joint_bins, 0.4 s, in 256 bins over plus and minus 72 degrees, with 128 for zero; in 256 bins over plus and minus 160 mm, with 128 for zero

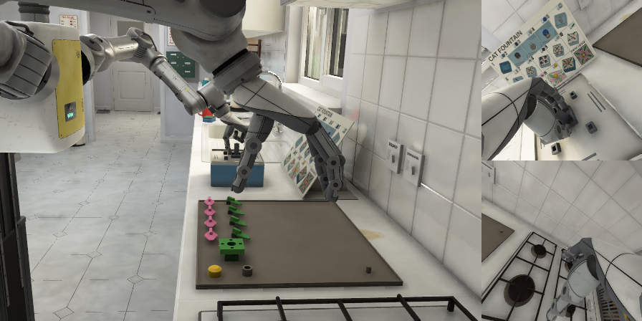R joints 66 108 -70 101 -88 48 -155, 547 -525 303, 0 0 -100, 98 -18 0, 104, tips 9 -10 133, 25 112 135, 6 113 135, -11 113 131. L joints 55 93 -88 118 41 -33 69, 570 464 109, -4 0 -100, -100 1 4, 34, tips 15 -26 133, 25 -76 135, 7 -76 135, -11 -47 60. Torso joints 850. Base. Camera 434 -1070 479, 10 96 -25, 100 -9 3

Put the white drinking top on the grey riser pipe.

128 128 128 128 128 128 128 255 128 128 128 128 128 128 128 128 128 128 128 128 128 128 128 128 128 128 128 91 127 149 134 129 118 130 128 118 131 128 128 128 128 128 128 128
